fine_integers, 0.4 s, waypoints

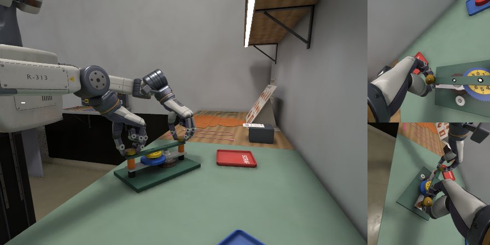R 508 -73 921, 0 -1 -100, 54 84 -1, 22, tips 16 29 124, 24 65 125, 6 66 125, -10 41 58, -21 40 53. L 627 87 922, 0 0 -100, -99 15 0, 23, tips 15 -28 124, 24 -64 125, 6 -67 125, -9 -40 58, -21 -41 52. Base. Camera 781 -603 1121, -20 96 -20, 98 20 0
50831,-7294,92138,8886,30122,-120,2203,1615,2851,12396,2352,6462,12486,557,6647,12537,-952,4058,5832,-2134,3998,5290,62732,8749,92172,20504,-23756,23,2275,1513,-2774,12400,2422,-6447,12500,639,-6651,12496,-950,-4044,5750,-2130,-4056,5244,0,0,0

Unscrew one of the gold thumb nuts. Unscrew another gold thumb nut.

50967,-7446,92146,-2120,31350,-65,707,1402,4438,11907,2241,5700,12276,558,5679,12210,-1056,4207,5653,-2124,4073,5173,62865,8762,92178,27560,-15135,-7,802,1626,-4341,11979,2290,-5709,12278,552,-5789,12164,-1050,-4144,5650,-2102,-4076,5228,-3,-1,0
